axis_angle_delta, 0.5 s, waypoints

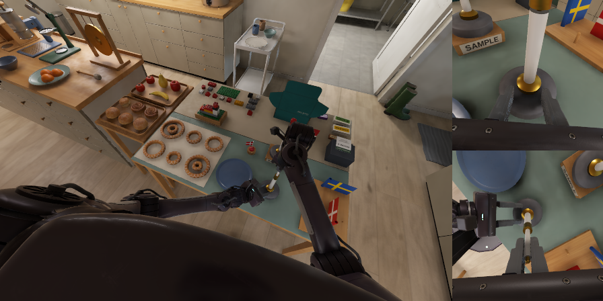R 505 -77 238, 0 0 -100, 84 -55 0, 8. L 483 -54 41, 60 -60 -53, -71 -71 0, 40. Base. Camera 120 24 845, 54 18 -82, 32 -95 0

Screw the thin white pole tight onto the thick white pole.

right position: 0.1 -0.1 0.0; rotation: -0.12 0.19 0.97 0.4; gripper: 2.3
left position: -0.4 0.3 -1.4; rotation: 0.74 0.68 -0.01 2.3
base: 0.0 0.0 0.0
